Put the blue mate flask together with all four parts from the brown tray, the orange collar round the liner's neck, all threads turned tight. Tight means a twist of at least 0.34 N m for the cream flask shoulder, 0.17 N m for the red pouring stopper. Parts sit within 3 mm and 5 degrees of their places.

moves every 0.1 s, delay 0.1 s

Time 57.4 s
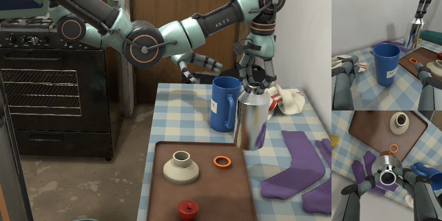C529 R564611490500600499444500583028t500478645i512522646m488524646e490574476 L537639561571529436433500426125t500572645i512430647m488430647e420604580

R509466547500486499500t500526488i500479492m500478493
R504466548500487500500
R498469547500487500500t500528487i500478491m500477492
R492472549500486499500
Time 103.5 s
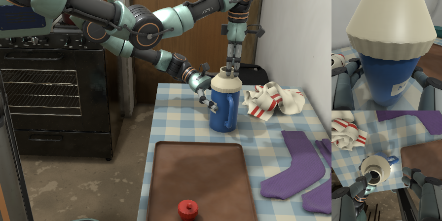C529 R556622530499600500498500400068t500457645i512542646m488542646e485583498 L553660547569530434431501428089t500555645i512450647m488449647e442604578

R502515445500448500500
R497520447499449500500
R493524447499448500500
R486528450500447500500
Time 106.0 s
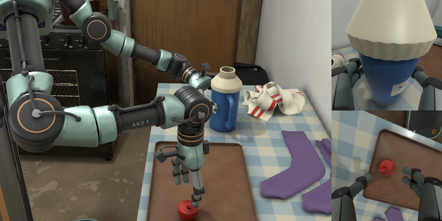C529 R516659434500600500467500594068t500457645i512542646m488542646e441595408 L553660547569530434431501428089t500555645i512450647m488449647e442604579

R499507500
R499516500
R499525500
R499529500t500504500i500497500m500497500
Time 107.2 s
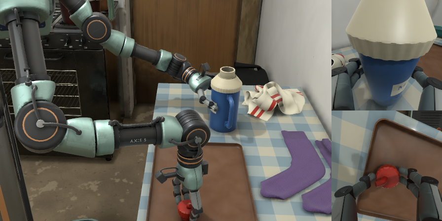C529 R516674434500600500467500595052t500466645i512534646m488534647e439603416 L553660547569530434431501428089t500555645i512450647m488449647e442604579

Rt500502500i500498500m500497500
Rt500504500i500496500m500495500
Rt500517495i500487497m500485497
Rt500530489i500477494m500476493
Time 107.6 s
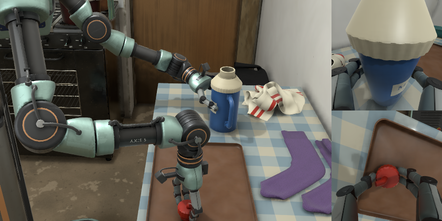C529 R516674434500600500467500595045t500469645i512531646m488532647e439603416 L553660547569530434431501428089t500555645i512450647m488449647e442604579

R499499500t500532487i500475493m500474492
Rt500533486i500474492m500473491
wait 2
Rt500532487
hold
R499498502
hold
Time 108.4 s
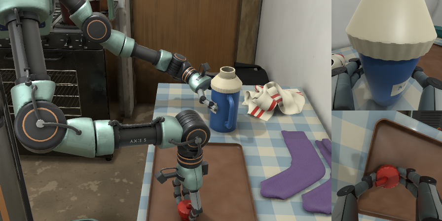C529 R516674434500600500467500595042t500471645i512530646m488531646e439603416 L553660547569530434431501428089t500555645i512450647m488449647e442604579

hold
hold
R499490501
R501481504500499500500
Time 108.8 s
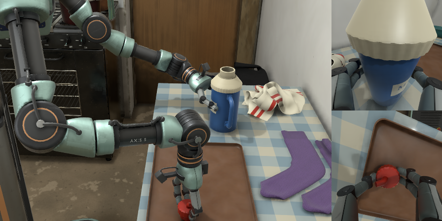C529 R516674434500600500467500595042t500471645i512530646m488531646e439602416 L553660547569530434431501428089t500555645i512450647m488449647e442604579

R507478518500493500500
R515480534500487500500
R521482544500484500500
R524482548499483500500
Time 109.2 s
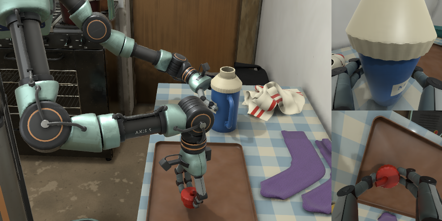C529 R519667441500600500459500591042t500471645i512530646m488531646e442605420 L553660547569530434431501428089t500555645i512450647m488449647e443604579

R524483547499483500500
R524481546500483500500
R525478545500483500500
R525476543500483500500
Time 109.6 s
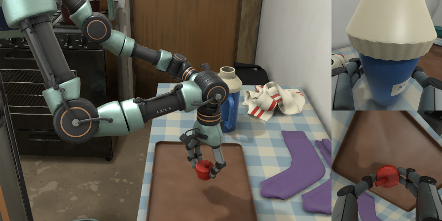C529 R530660460500600500438500578042t500471645i512530646m488531646e453612440 L553660547569530434431501428089t500555645i512450647m488449647e442604578

R525474543500482500500
R525473542500482500500
R525471541500483499500
R524470540500483499500
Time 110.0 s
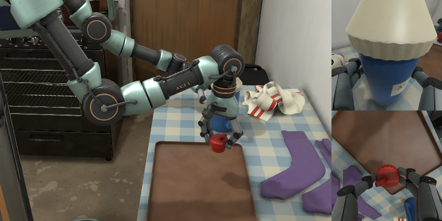C529 R542648480500600500418500558042t500471645i512530646m488531646e468608463 L553660547569530434431500428089t500555645i512450647m488449647e442604578

R523468540500483499500
R520468539500483500500
R519466541500483500500
R516467541500483499500
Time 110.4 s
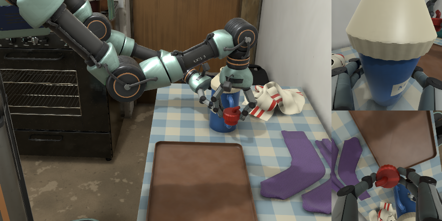C529 R552635496500600500407500536042t500471645i512530646m488531646e479598478 L553660547569530434431500428089t500555645i512450647m488449647e442604578

R513468543500483499500
R510469545500483500500
R505473548500483500500
R501476550500483499500
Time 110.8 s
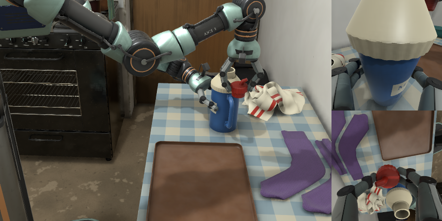C529 R558623514500600500401500512042t500471645i512530646m488531646e486586491 L553660547569530434431500428089t500555645i512450647m488449647e442604578

R495482552500483499500
R492487552500483499500
R490495546500485500500
R490499538500487500500
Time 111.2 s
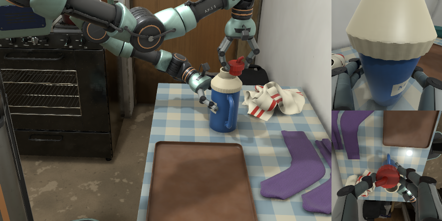C529 R556617535501600500401501488042t500471645i512530646m488531646e486577503 L553660547569530434431500428089t500555645i512450647m488449647e442604578

R491501527501491500500
R493501517501494500500
R496501507
R498500503
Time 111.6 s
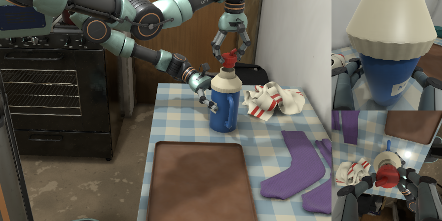C529 R554618546500600500403500476042t500471645i512530646m488531646e485574507 L553660547569530434431500428089t500555645i512450647m488449647e442604578

hold
hold
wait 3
R498499498
hold
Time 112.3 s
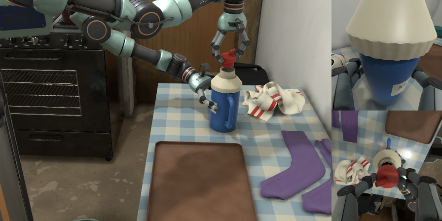C529 R554618546500600500403500476042t500471645i512530646m488531646e485574507 L553660547569530434431500428089t500555645i512450647m488449647e442604578

hold
hold
R499504500
R500508500500500501500
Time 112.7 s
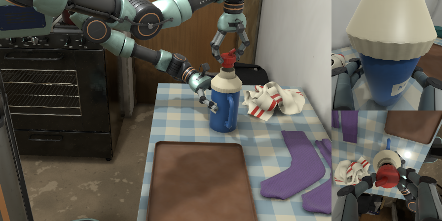C529 R553618546500600500403500476042t500471645i512530646m488531646e485574507 L553660547569530434431500428089t500555645i512450647m488449647e442604578

R500510499
R500509499
R498509500
R498508500
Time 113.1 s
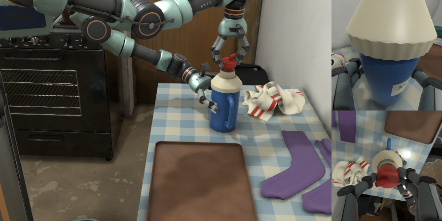C529 R554623546499600500403499476042t500471645i512530646m488531646e485574507 L553660547569530434431500428089t500555645i512450647m488449647e442604578

hold
hold
R498501499500511500500
R498501499500524501500
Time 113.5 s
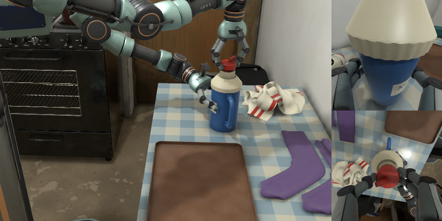C529 R554624546499600500402499481042t500471645i512530646m488531646e485574507 L553660547569530434431500428089t500555645i512450647m488449647e442604578

R498501499500539501500
R498501499500551500500
R498501499500558500500
R497501499500560500500
